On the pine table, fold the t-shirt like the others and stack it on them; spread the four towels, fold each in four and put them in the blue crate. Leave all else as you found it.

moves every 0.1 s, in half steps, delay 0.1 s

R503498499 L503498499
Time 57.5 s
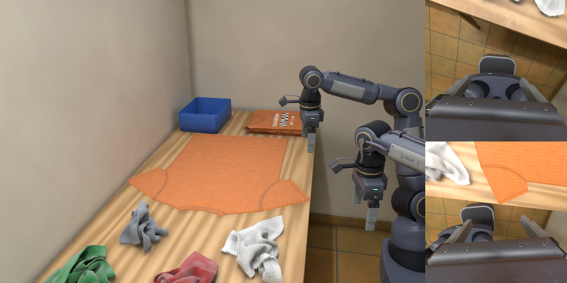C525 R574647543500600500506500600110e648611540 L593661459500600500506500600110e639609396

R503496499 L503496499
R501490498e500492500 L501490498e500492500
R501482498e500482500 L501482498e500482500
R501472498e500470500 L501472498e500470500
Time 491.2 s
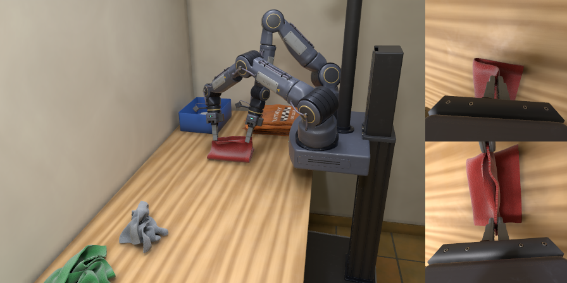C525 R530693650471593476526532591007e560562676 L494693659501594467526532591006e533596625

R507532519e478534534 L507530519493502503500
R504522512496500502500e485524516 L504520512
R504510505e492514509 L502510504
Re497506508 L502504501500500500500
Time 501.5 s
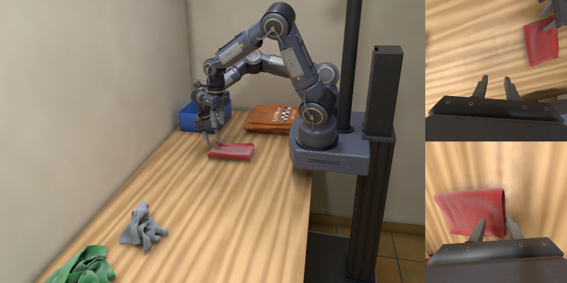C525 R491694656523597493407524527046e542607692 L497646595500600500563500578036e549544555

R500514500
R499518502
R500520500
R500522500
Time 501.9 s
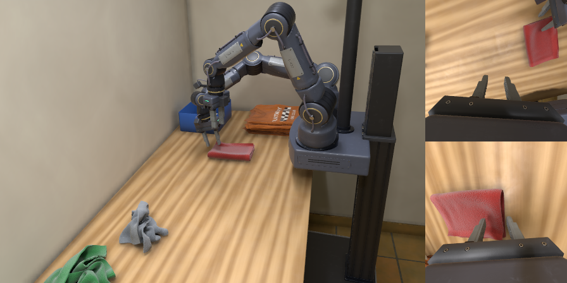C525 R490697656523597493407524527046e542609691 L497646595500600500563500578036e549544555

R500524500
R502522501
R503522499
R503518499
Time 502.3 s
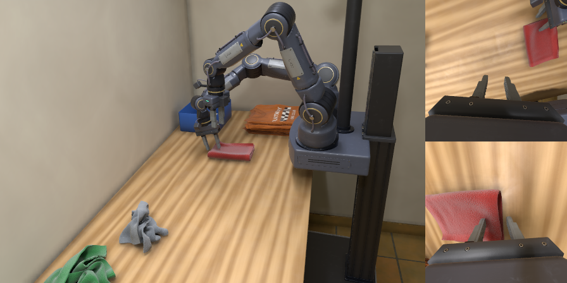C525 R490702656523597493407524527046e541612690 L497646595500600500563500578036e549544555

R502512501
R502508501
hold
R503504499
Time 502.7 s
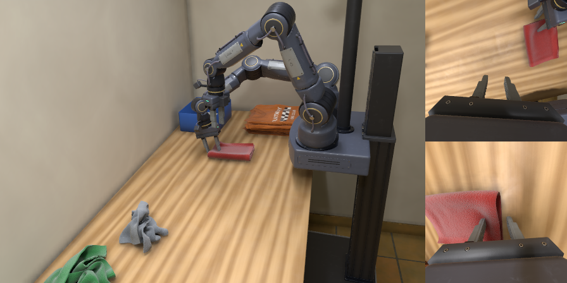C525 R490704656523597493407524527046e541613690 L497646595500600500563500578036e549544555

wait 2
R503504499500500500496
hold
R503504499500500500492
R506504499499500497500
R506502499498500496496
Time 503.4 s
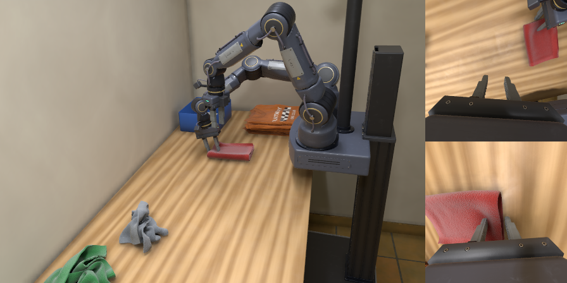C525 R490704656523597493407524527039e541614690 L497646595500600500563500578036e549544555

R507502500499500494500
R507502500499500494496
R508502498499500494500
R508502498499500494495
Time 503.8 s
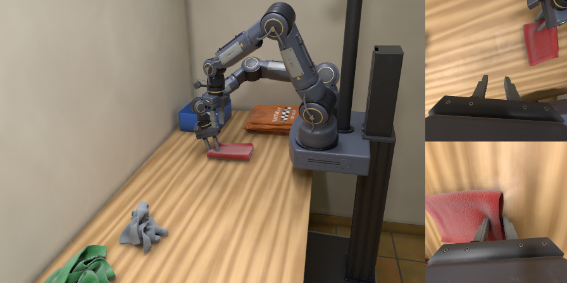C525 R491704656527596492408529526032e540615689 L497646595500600500563500578036e549544555

R508502498497500493500
R508502498498500492495
R508504498497500491500
R508504498498500489496
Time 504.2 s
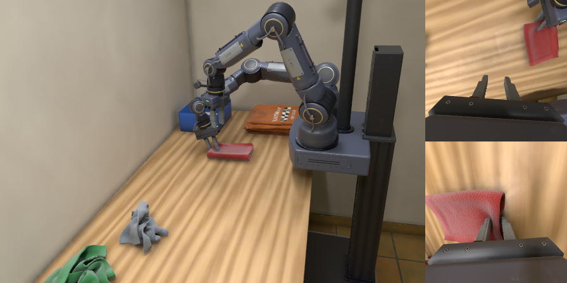C525 R492704655532594491409534526024e540617687 L497646595500600500563500578036e549544555

R508502498498500489500
R508502498498500489495
R508502498497500491500
R507502497497500493491
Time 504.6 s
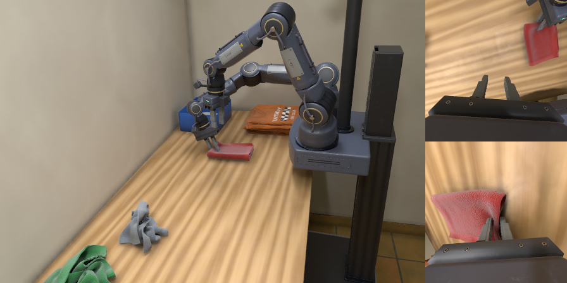C525 R493704655540591489413541525017e539621684 L497646595500600500563500578036e549544555

R508502498498498496492
R507502497499500497494
R507502497500500500494
R507502497500500500494
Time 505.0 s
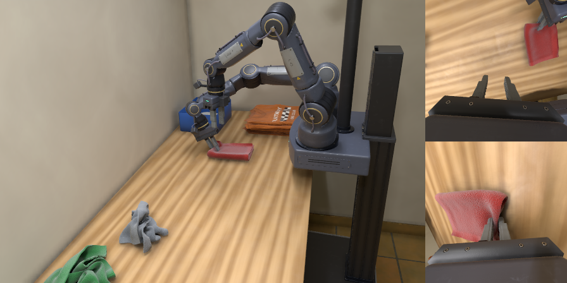C525 R493704655543590488414544525011e538622683 L497646595500600500563500578036e549544555

hold
R506502499500500500500
hold
R504502500500500500495
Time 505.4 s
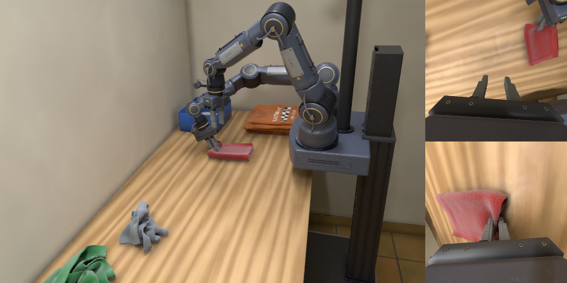C525 R494704655542590488414544525010e538621684 L497646595500600500563500578036e549544555

R504504500500500500495
R504504500500500500495
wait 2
R504496500502500504500
R506486499502500508500
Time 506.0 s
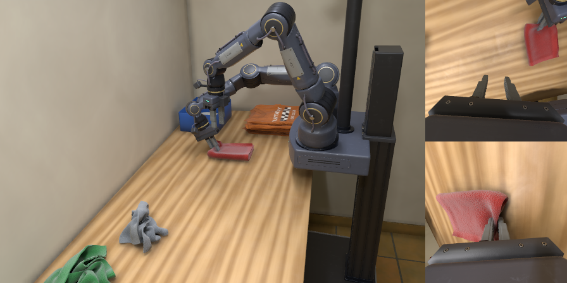C525 R494704655542590488413543525009e539621684 L497646595500600500563500578036e549544555

R508476498504500512500e513464532
R510470499505500515500e512460534
R510462499505500518500
R511458498504500517500
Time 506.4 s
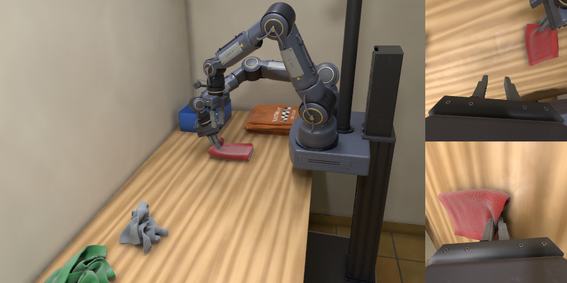C525 R495697654531595491409532526008e541612691 L497646595500600500563500578036e549544555

R514456497504500517500
R517458496504500517500
R515464495503500514500
R512470496504500512500
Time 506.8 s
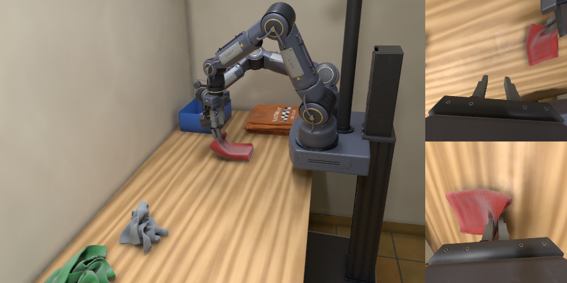C525 R498690654522597494406523527008e546600696 L497646595500600500563500578036e549544555

R509476497503500509500
R508482498502500508500
R506490499
hold
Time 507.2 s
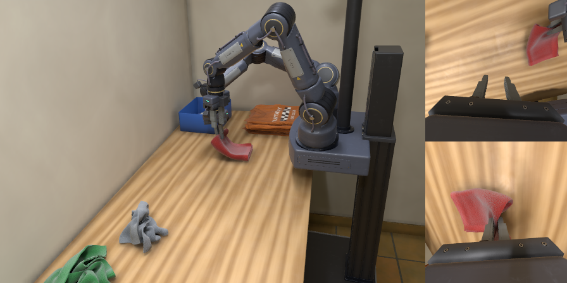C525 R499686653517598495405517527008e548595697 L497646595500600500563500578036e549544555

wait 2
R508484498502500504500
R517468496503502507500
R525450495503504509500
R528442494502506511500e529452514
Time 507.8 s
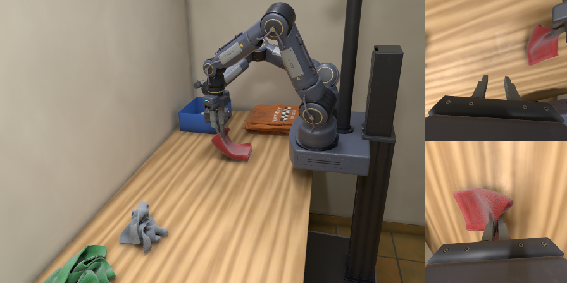C525 R501682653514599496405515528008e550590698 L497646595500600500563500578036e549544555

R530428493504506512500e536444514
R531422496503506514500
R524416499505510515500
R517416504505514515500
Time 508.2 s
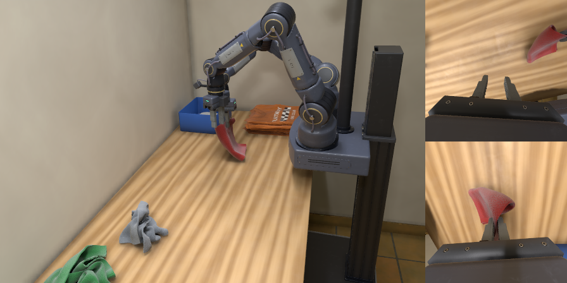C525 R507668652505600498406506533008e559577701 L497646595500600500563500578036e549545555

R511418509503522509500
R507422519502532504500
R505428529500538500500
R505430537500538500500
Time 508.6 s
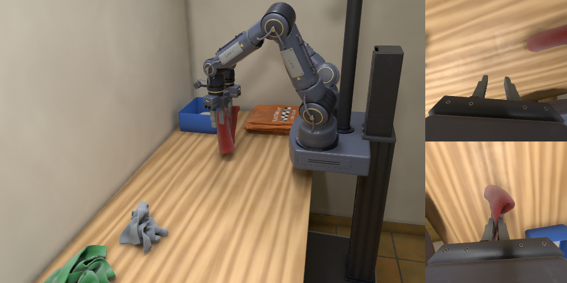C525 R509651654499600500413499549008e568566701 L497646595500600500563500578036e549545555

R505436544500538500500
R506442549500538500500e536478511
R507454548501538498500e530486512
R506464547500538500500
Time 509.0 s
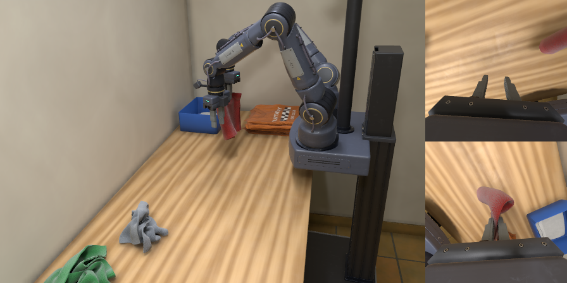C525 R510639663500600500429500570008e576561703 L497646595500600500563500578036e549545555

R503470547500538500500 L503500499
R503476547500538500500
R500480548500538500500
R499482549500540500500
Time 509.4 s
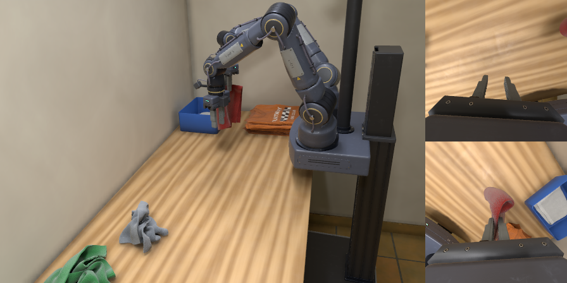C525 R510634673500600500450500587008e581558704 L497646595500600500563500578036e549545555

R498482551501540498500
R495482552501540498500
R494484553502538501500
R493486555502538501500
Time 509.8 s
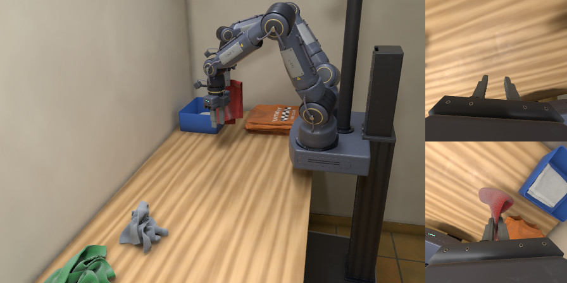C525 R509630685500600500478500598008e584558704 L497646595500600500563500578036e549545555

R493486559500538500500
R491488558500538500500
R490490560500538500500
R490490560502540501500
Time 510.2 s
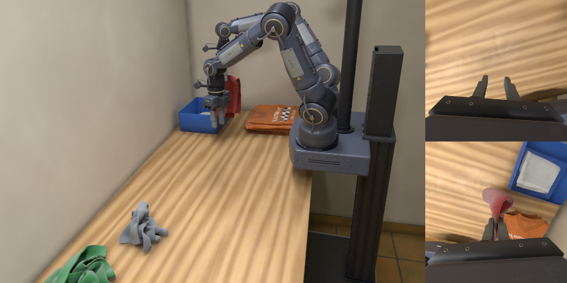C525 R507628696500600500502500600008e584558705 L497646595500600500563500578036e549545555

R488490563500540500500
R486492562500538500500
R487496558500532500500
R490498548502528501500
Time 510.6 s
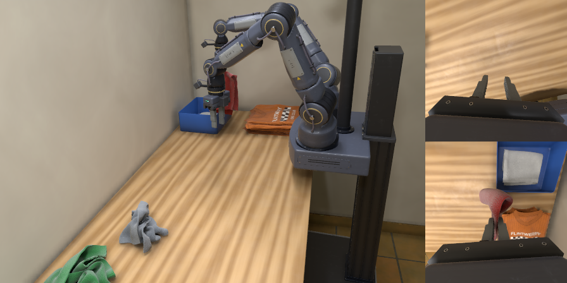C525 R504626710500600500531500595008e582561707 L497646595500600500563500578036e549545555

R493496536502522501500
R495496526502516501500e491514511
R499498513500510500500e494512510
Re495506504
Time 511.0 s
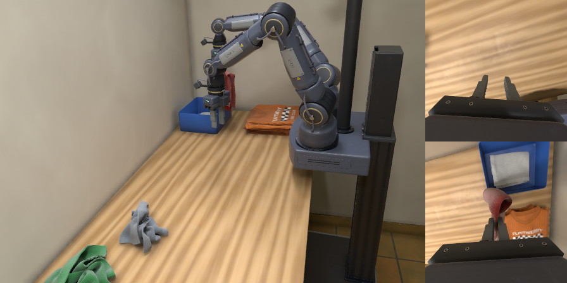C525 R502626716500600500541500591008e580563709 L497646595500600500563500578036e549544555

hold
hold
hold
hold
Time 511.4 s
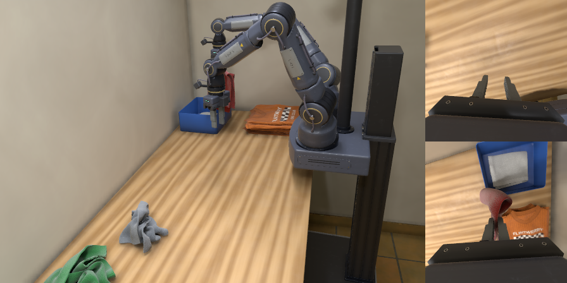C525 R502626716500600500542500591008e580563708 L497646595500600500563500578036e549544555

hold
hold
R501498498
hold
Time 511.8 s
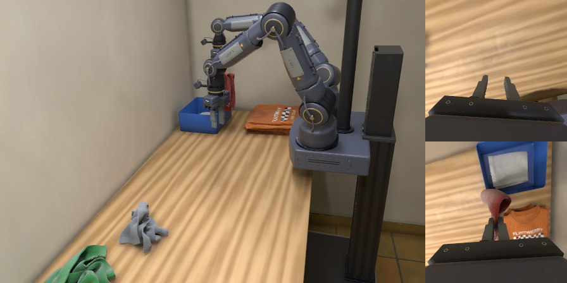C525 R502626716500600500542500591008e580563708 L497646595500600500563500578036e549544555

hold
hold
hold
B504496503
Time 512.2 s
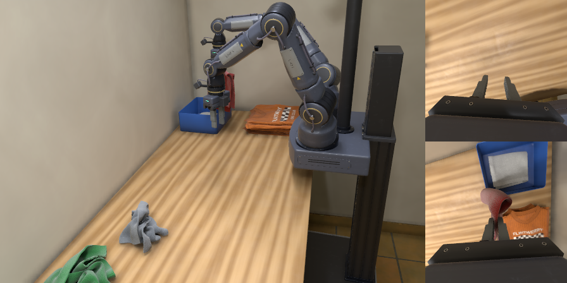C525 R502626716500600500542500591008e580563708 L497646595500600500563500578036e549544555

B515488509
B527478516
L497500505500500500500 B538470522
L498500506 B542466525
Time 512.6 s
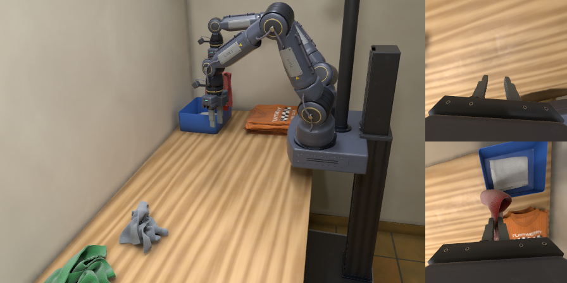C525 R494626720500600500539500592008e569563717 L493646599500600500560500580036e545545563

B542466525
B535472521
B524480515
B510492507
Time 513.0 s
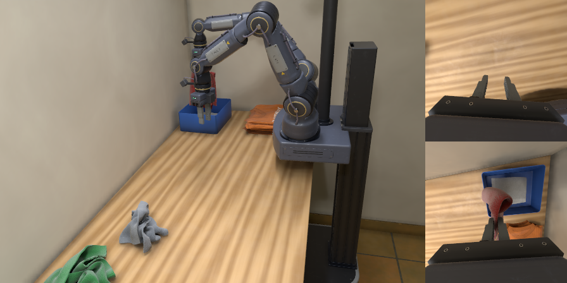C525 R475627730500600500533500594008e553563730 L482646609500600499555500584036e538544574

hold
hold
R499498497500498500500
hold
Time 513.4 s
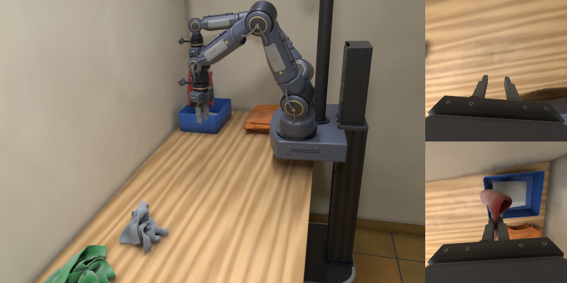C525 R474626729500600500532500595008e552563730 L482646608500600500554500584036e538544574

hold
hold
R504498498
hold
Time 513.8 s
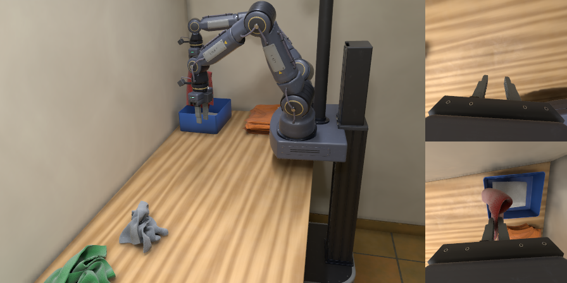C525 R474626730500600500532500595008e552563730 L482646609500600500554500584036e538544574

hold
R503498499
hold
hold
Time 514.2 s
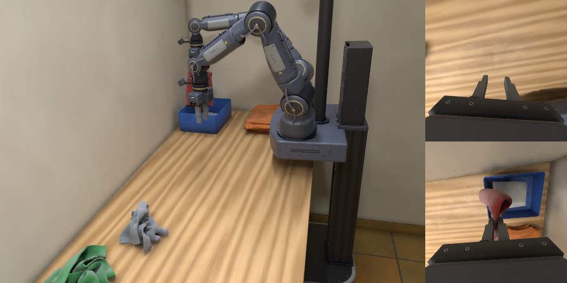C525 R474626730500600500532500595008e552563730 L482646609500600500554500584036e538544574

hold
hold
hold
hold
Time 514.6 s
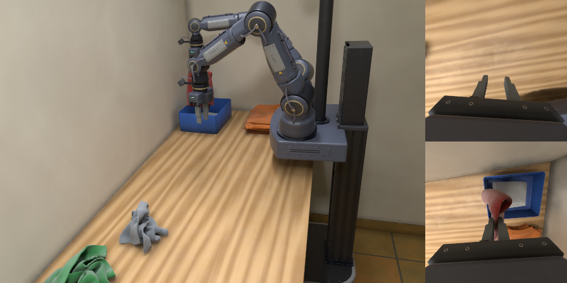C525 R474626730500600500532500595008e552563730 L482646609500600500554500584036e538544574

hold
hold
hold
hold
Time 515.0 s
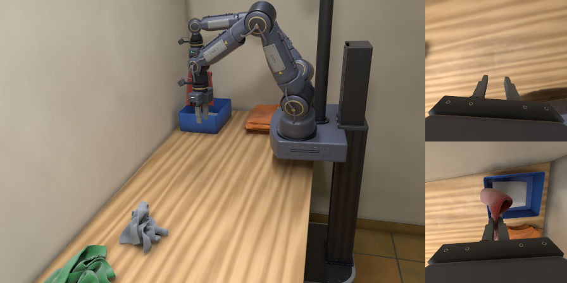C525 R474626730500600500532500595008e552563730 L482646609500600500554500584036e538544574

hold
hold
hold
hold
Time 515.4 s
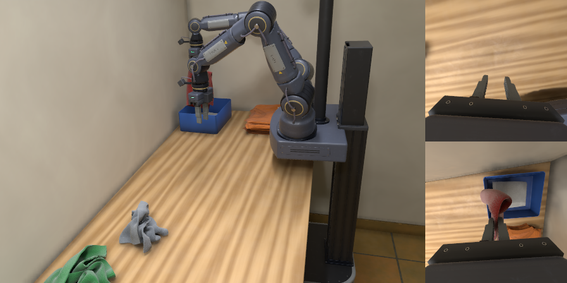C525 R474626730500600500532500595008e552563730 L482646609500600500554500584036e538544574

hold
hold
hold
hold
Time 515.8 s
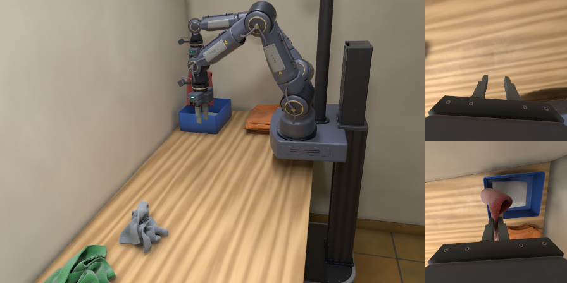C525 R474626730500600500532500595008e552563730 L482646609500600500554500584036e538544574

hold
hold
hold
hold
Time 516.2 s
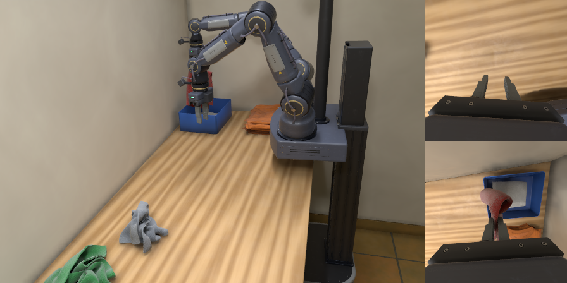C525 R474626730500600500532500595008e552563730 L482646609500600500554500584036e538544574

hold
hold
hold
hold
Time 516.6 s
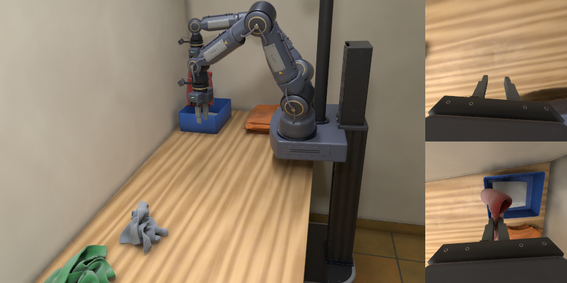C525 R474626730500600500532500595008e552563730 L482646609500600500554500584036e538544574

hold
hold
hold
hold
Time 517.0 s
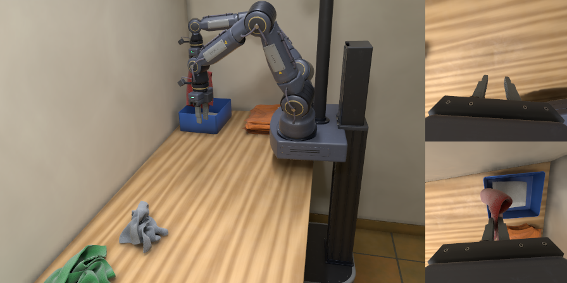C525 R474626730500600500532500595008e552563730 L482646609500600500554500584036e538544574

hold
hold
hold
hold
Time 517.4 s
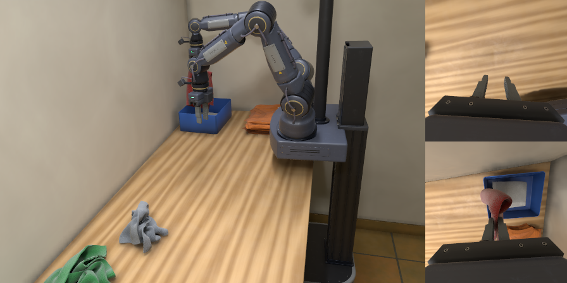C525 R474626730500600500532500595008e552563730 L482646609500600500554500584036e538544574

hold
hold
hold
hold
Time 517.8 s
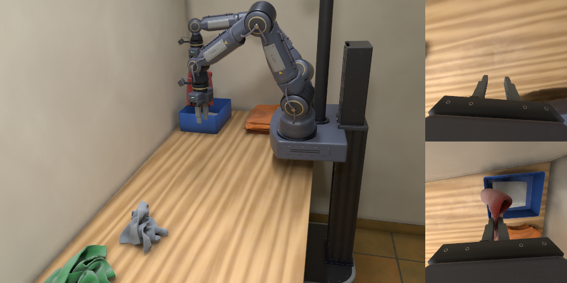C525 R474626730500600500532500595008e552563730 L482646609500600500554500584036e538544574

hold
R503500499
R502508504
R503518507
R503528509
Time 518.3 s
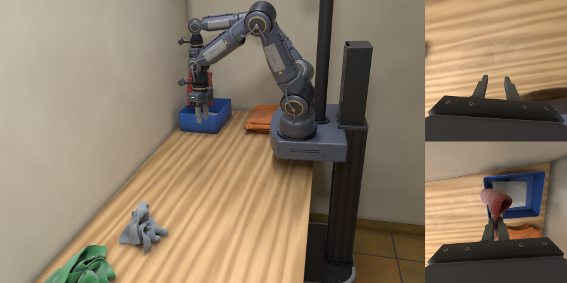C525 R474627730500600500532500595008e552563731 L482646609500600500554500584036e538544574

R504538512
R503546509
R503552502
R500552496
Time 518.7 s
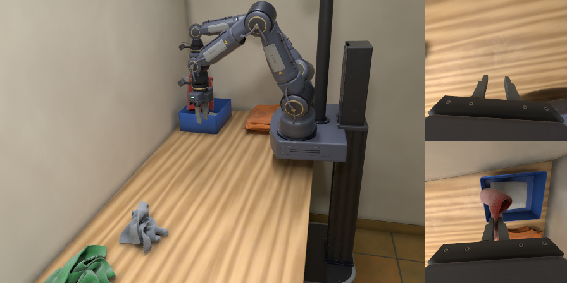C525 R474636732500600500532500595008e551565733 L482646609500600500554500584036e538544574

R499554490
R499554487
R499552490
R500550496
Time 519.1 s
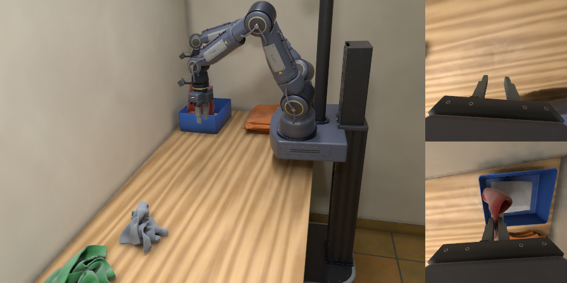C525 R473648730500600500532500595008e549568733 L482646609500600500554500584036e538544574

R502550504
R508544517
R514540530e502520523
R516536539
